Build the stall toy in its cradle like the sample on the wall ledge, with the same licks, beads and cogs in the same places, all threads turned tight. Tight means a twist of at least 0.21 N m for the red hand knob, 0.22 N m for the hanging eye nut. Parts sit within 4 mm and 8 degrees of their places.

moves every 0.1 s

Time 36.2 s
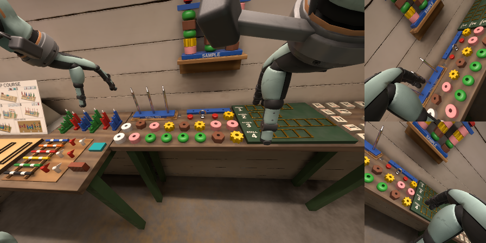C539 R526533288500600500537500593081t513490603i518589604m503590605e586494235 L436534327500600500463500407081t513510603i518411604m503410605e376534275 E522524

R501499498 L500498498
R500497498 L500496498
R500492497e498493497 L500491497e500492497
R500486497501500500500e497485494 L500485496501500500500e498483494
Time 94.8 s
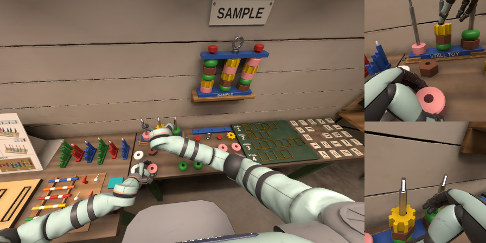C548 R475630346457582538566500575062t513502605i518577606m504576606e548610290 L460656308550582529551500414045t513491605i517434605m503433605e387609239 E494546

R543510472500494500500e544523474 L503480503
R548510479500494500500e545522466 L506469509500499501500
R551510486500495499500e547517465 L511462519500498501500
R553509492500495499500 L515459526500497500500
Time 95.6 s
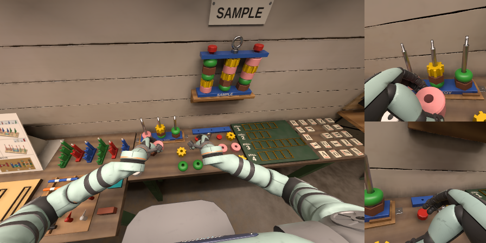C548 R518639335452582531553500585062t513502605i518577606m504576606e594612271 L469627327547582532556499417045t513491605i517434605m503433605e398611260 E494546

R553508497500495500500 L517459531501497500500e531496537
R552509497500496500500 L519462533500497500500e533492538
R552509498500496500500 L520465536500496500500e535487538
R551510500500495500500 L522472538501496500500t500477496i500515498e533483535
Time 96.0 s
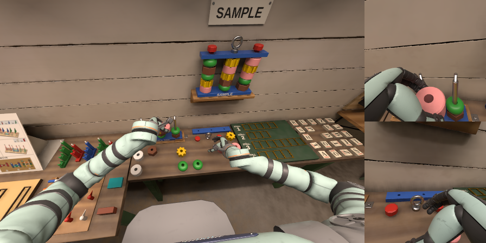C548 R541643334449582528547500588062t513502605i518577606m504576606e615596263 L478611342546582534560499420045t513491605i517434605m503433605e413607276 E494546

R549510500499495500500 L523482540501496500500e531481531
R542508500499497500500 L521489536501496500500e526482525
R531505500500498500500 L515495527
R518502499 L508498516
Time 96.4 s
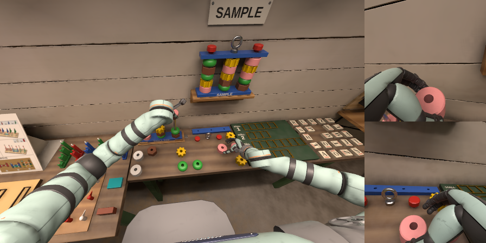C548 R559647334448582524542501591062t513502605i518577606m504576606e623583257 L487606358543583536564500423045t512491604i517434605m503433605e424599287 E494546

L502498505501499499500
R500498498500500499500 L498499500
hold
hold
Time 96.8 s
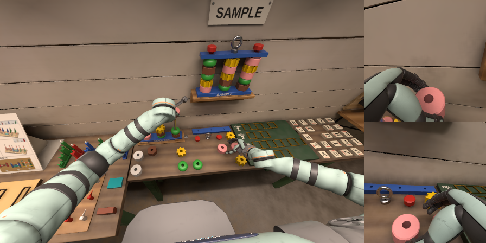C548 R561647334448582524542500591062t513502605i518577606m504576606e624582257 L488606360544582537565499424045t511491604i517434605m503433605e425599288 E494546

R499499500
hold
L498498498t503477496
hold
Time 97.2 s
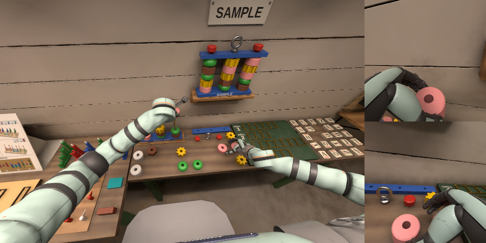C548 R561648334448582524542500591062t513502605i518577606m504576606e624582257 L488606360544582537565500424045t512491604i517434605m503433605e425599288 E494546

L498499498
hold
hold
L498505500
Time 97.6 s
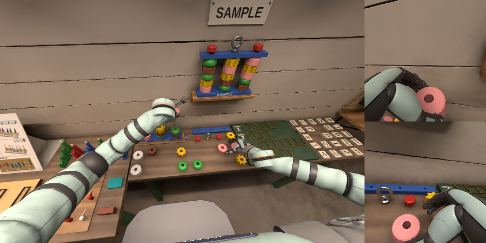C548 R561648334448582524542500591062t513502605i518577606m504576606e624582257 L487606359544582537565500424045t513491605i517434605m503433605e425599288 E494546

L498512501
L498517500
L498521499e495504496
L499527499e495504495
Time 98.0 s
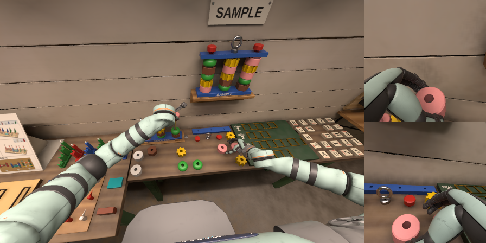C548 R561648334448582524542500591062t513502605i518577606m504576606e624582257 L487614360544582537565500424045t513491605i517434605m503433605e423601286 E494546

L499531499e497506494
L499535498e498507493
L499537498e499508493
L499531499e500506494
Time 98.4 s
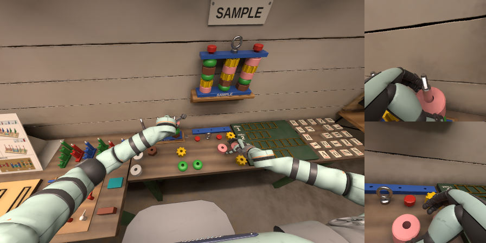C548 R561648334448582524542500591062t513502605i518577606m504576606e624583257 L487630360544582537565500424045t513491605i517434605m503433605e422604283 E494546

L499521499e501504497
L499509498
hold
hold
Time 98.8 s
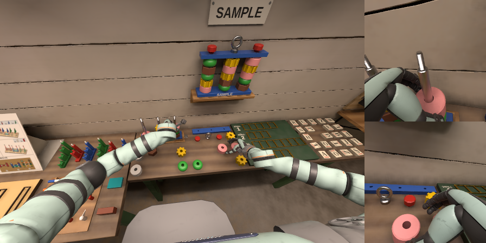C548 R561648334448582524542500591062t513502605i518577606m504576606e624582257 L487636360544582537565500424045t513491605i517434605m503433605e422605282 E494546

hold
Lt500488499i500508499m500504499
Lt499500500i500501500m500501500
L499497499t500501500i500499500m500499500
L499495499t500501500i500498500m500498500
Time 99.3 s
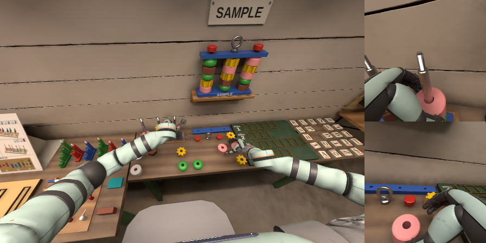C548 R561648334448582524542500591062t513502605i518577606m504576606e624582257 L487635360544582537565500424049t512494605i517433605m503432605e422605282 E494546

L498487496t501501500i500497500m500497500
L497478492t501502500i500497500m500497500
L496478486500502500500t500507500i500492500m500492500
L496483479500504500500t500505500i500492500
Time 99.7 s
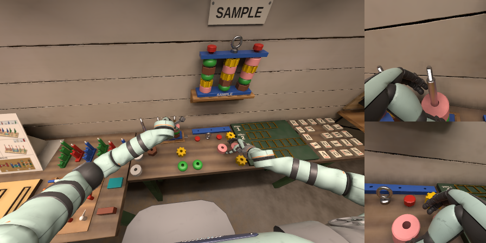C548 R561648334448582524542500591062t513502605i518577606m504576606e624582257 L486628356544582536563500423059t513498605i518426606m503426606e420605281 E494546

L496491469500506500500t500503500e483505488
L494499463500508500500e477506484
L494507466500509500500e476505483
L495513473500509500500
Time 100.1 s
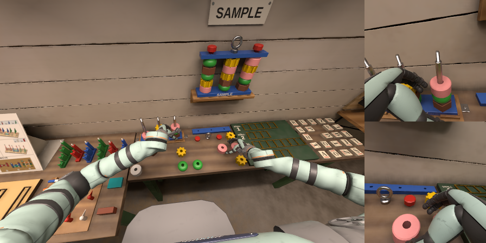C548 R561648335448582524542500591062t513502605i518577606m504576606e624583257 L484629342548582531554500416064t513499605i518423605m503423605e412608275 E494546

L500519480500510500500t500499500
L505525483500511500500
L510529483500511500500
L512531481500510500500e496503494
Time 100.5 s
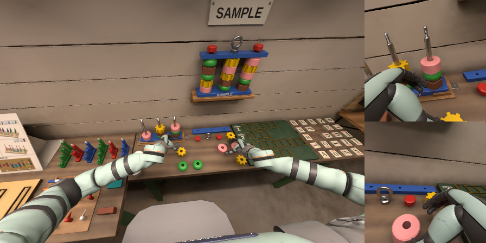C548 R561648335448582524542500591062t513502605i518577606m504576606e624583257 L488641334552582523540501408063t513499605i518423605m503423605e407609270 E494546

L510525483500508500500
L506516487499506499500
L502507492
L500501497500501500500
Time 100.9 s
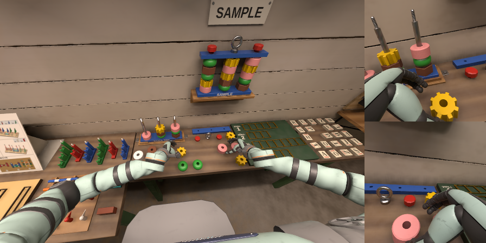C548 R561648335448582524542500591062t513502605i518577606m504576606e624582257 L490647329554582519533500406063t513499605i518423605m503423605e406610268 E494546

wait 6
L499498499
hold
hold
hold
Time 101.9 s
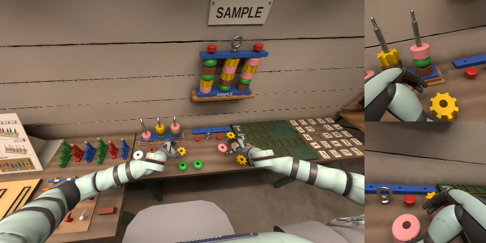C548 R561648335448582524542500591062t513502605i518577606m504576606e624582257 L490647329554582519533500406063t513499605i518423605m503423605e406610268 E494546

L505508501
L511517503
L512518503
L510515502
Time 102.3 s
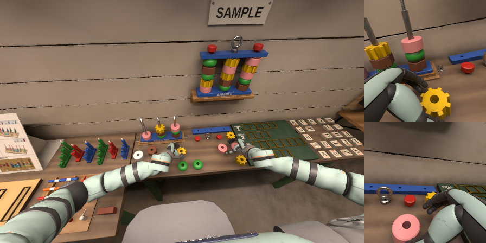C548 R561648335448582524542500591062t513502605i518577606m504576606e624582257 L495654331554582519533500406063t513499605i518423605m503423605e411612268 E494546

L505509500e507501502
hold
hold
L499498499
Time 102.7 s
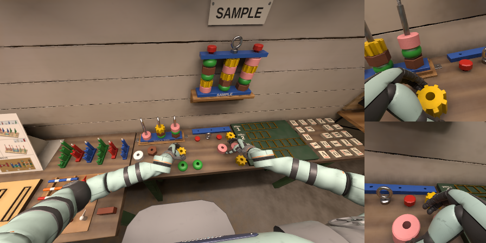C548 R561648335448582524542500591062t513502605i518577606m504576606e624583257 L495656331554582519533500406063t513499605i518423605m503423605e412613269 E494546

Lt500498500i500502500m500503500
Lt500495500i500504500m500505500
Li500504500
Lt500496500i500504500m500505500
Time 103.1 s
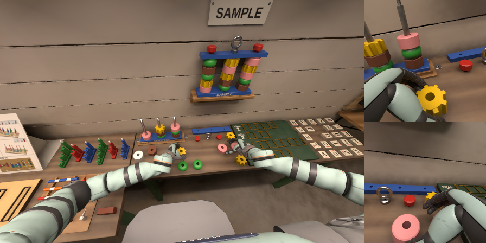C548 R561648335448582524542500591062t513502605i518577606m504576606e624583257 L495656331554582519533500406055t513494605i518427605m503428605e412613269 E494546

Lt500496500i500504500m500505500
Lt500496500i500504500m500505500
Lt499500500i500499500m500505500
Lt500501500i500499500m500505500
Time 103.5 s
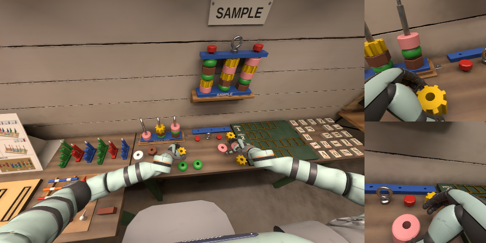C548 R561648335448582524542500591062t513502605i518577606m504576606e624583257 L496656331554582519533500406050t513493605i518428605m503434606e412613269 E494546

Lt500497500i500502500m500501500
Lt501488499i500508500m500502499
Lt501479497i500513499m500505498
Lt501478496i500515498m500507498
L499497499t501478496i499517498m500508498
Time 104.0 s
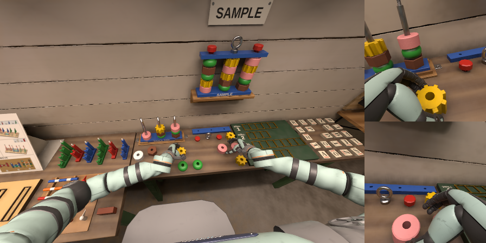C548 R561648335448582524542500591062t513502605i518577606m504576606e624583257 L495656331554582519533500406045t513490604i518429605m503436605e412613269 E494546

L497486500500499500500
L493474501500498500500t502478496
L484465504500494500500i500517498e490494502
L476460507500491500500e488493502
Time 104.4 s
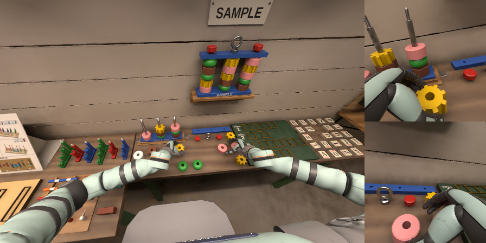C548 R561648335448582524542500591062t513502605i518577606m504576606e624583257 L492647332553582521537500407045t513490604i517429605m503436605e410611269 E494546

L470458509500489500500e488493501
L468457510500488500500e489494501
L467457511501488500500e491493502
L467458511501488500500e493493503
